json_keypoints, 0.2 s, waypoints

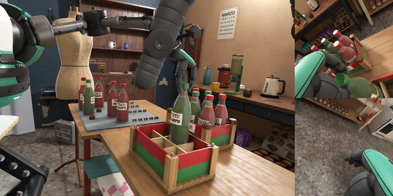R 355 -423 359, -1 1 -100, 94 -35 -1, 96, tips 15 -12 123, 21 106 124, 4 106 125, -13 107 122, -28 104 102. L 583 44 274, 3 1 -100, -92 -40 -3, 20, tips 13 -29 125, 24 -64 126, 6 -65 125, -10 -43 56, -22 -42 51. Base. Camera 262 -520 368, 31 93 -21, 95 -31 6
{"right": {"points": [355.9, -424.3, 479.0, 300.9, -402.8, 359.4, 409.5, -443.6, 358.5], "thumb": [15.0, -12.0, 123.1], "index": [21.1, 105.7, 124.2], "middle": [4.0, 106.2, 125.3], "ring": [-12.5, 106.7, 121.6], "little": [-28.2, 104.4, 102.2]}, "left": {"points": [578.8, 42.8, 394.3, 564.0, 36.2, 273.7, 601.0, 52.3, 275.1], "thumb": [13.1, -28.9, 124.6], "index": [23.7, -63.7, 125.6], "middle": [5.5, -65.0, 125.2], "ring": [-10.4, -42.9, 55.6], "little": [-22.1, -42.0, 50.7]}, "base": [0.0, 0.0, 0.000]}

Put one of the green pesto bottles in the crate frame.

{"right": {"points": [355.0, -424.3, 479.2, 300.1, -402.8, 359.7, 408.7, -443.6, 358.8], "thumb": [14.9, -11.9, 123.1], "index": [21.1, 105.6, 124.3], "middle": [3.9, 106.2, 125.3], "ring": [-12.6, 106.7, 121.6]}, "left": {"points": [577.9, 42.4, 384.9, 570.2, 38.9, 264.5, 593.3, 48.9, 265.4], "thumb": [16.1, -53.9, 115.6], "index": [21.7, -49.3, 120.7], "middle": [5.6, -53.8, 120.6], "ring": [-10.6, -42.5, 55.8], "little": [-21.6, -41.7, 50.8]}, "base": [0.0, -0.1, 0.000]}
